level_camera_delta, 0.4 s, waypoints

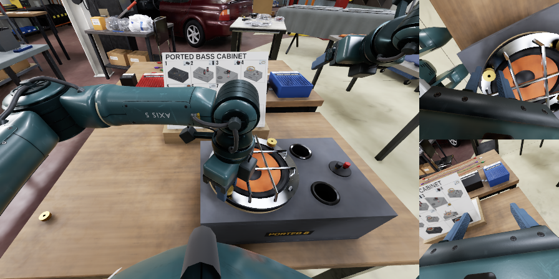R 328 159 454, 9 56 82, 99 2 -13, 90. L 39 337 207, 1 100 0, 58 0 82, 34. Base. Head -2 43. Camera 536, 0 68 74, 100 0 0

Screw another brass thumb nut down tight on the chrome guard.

R500500500499501500500 L500500500500500500482 B500500500
